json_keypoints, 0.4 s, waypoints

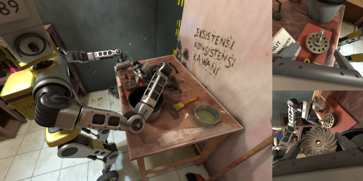R 473 -18 1014, -26 80 -55, 49 -37 -78, 106. L 459 191 877, -3 -76 -65, -100 3 0, 110. Base. Camera 212 -584 1474, 26 68 -69, 89 -44 -9
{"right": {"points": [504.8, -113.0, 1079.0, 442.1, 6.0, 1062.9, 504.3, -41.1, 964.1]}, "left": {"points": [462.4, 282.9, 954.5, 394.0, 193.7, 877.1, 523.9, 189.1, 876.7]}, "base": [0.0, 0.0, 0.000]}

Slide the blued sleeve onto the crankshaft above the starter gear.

{"right": {"points": [504.7, -112.8, 1079.6, 444.4, 4.3, 1059.6, 501.6, -39.1, 968.7]}, "left": {"points": [443.2, 373.6, 922.4, 415.2, 270.3, 848.9, 511.8, 291.4, 848.9]}}
